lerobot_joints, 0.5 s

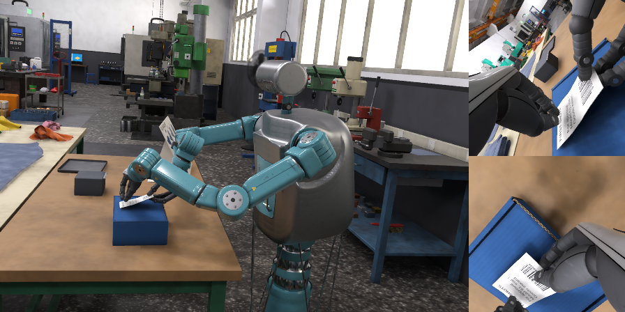R joints 86 12 -81 101 53 -97 -95, 539 -21 117, 87 -2 -48, -48 1 -87, 0, tips 15 41 124, 20 52 124, 4 51 125. L joints 64 7 -33 70 67 -69 -51, 624 -12 113, 22 -26 -94, -17 94 -30, 0, tips 15 -41 123, 22 -51 126, 4 -50 125. Torso joints 245. Base. Camera 713 1450 577, -29 -94 -20, -96 27 9
{"right_j1.pos": 85.6, "right_j2.pos": 12.4, "right_j3.pos": -81.1, "right_j4.pos": 101.2, "right_j5.pos": 52.6, "right_j6.pos": -96.8, "right_j7.pos": -95.3, "right_grip.pos": 0, "right_thumb_x.pos": 15.2, "right_thumb_y.pos": 40.9, "right_thumb_z.pos": 123.6, "right_index_x.pos": 20.3, "right_index_y.pos": 52.2, "right_index_z.pos": 124.5, "right_middle_x.pos": 3.6, "right_middle_y.pos": 50.9, "right_middle_z.pos": 124.8, "left_j1.pos": 63.8, "left_j2.pos": 7.1, "left_j3.pos": -33.3, "left_j4.pos": 69.8, "left_j5.pos": 67.4, "left_j6.pos": -68.7, "left_j7.pos": -50.8, "left_grip.pos": 0, "left_thumb_x.pos": 14.6, "left_thumb_y.pos": -41.2, "left_thumb_z.pos": 123.5, "left_index_x.pos": 21.5, "left_index_y.pos": -50.9, "left_index_z.pos": 125.6, "left_middle_x.pos": 4.3, "left_middle_y.pos": -49.9, "left_middle_z.pos": 124.9, "t1.pos": 244.7, "forward.pos": 0.0, "left.pos": 0.0, "turn_left.pos": 0.0}

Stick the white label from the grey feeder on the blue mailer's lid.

{"right_j1.pos": 85.6, "right_j2.pos": 12.5, "right_j3.pos": -81.1, "right_j4.pos": 101.1, "right_j5.pos": 52.6, "right_j6.pos": -96.7, "right_j7.pos": -95.5, "right_grip.pos": 0, "right_thumb_x.pos": 15.4, "right_thumb_y.pos": 51.9, "right_thumb_z.pos": 119.6, "right_index_x.pos": 20.0, "right_index_y.pos": 46.5, "right_index_z.pos": 122.2, "right_middle_x.pos": 4.0, "right_middle_y.pos": 46.9, "right_middle_z.pos": 122.8, "left_j1.pos": 62.1, "left_j2.pos": 6.0, "left_j3.pos": -33.9, "left_j4.pos": 67.5, "left_j5.pos": 66.9, "left_j6.pos": -66.1, "left_j7.pos": -53.3, "left_grip.pos": 0, "left_thumb_x.pos": 15.6, "left_thumb_y.pos": -45.2, "left_thumb_z.pos": 123.5, "left_index_x.pos": 21.4, "left_index_y.pos": -48.7, "left_index_z.pos": 125.1, "left_middle_x.pos": 4.4, "left_middle_y.pos": -49.9, "left_middle_z.pos": 125.0, "t1.pos": 244.7, "forward.pos": 0.1, "left.pos": -0.2, "turn_left.pos": 0.0}
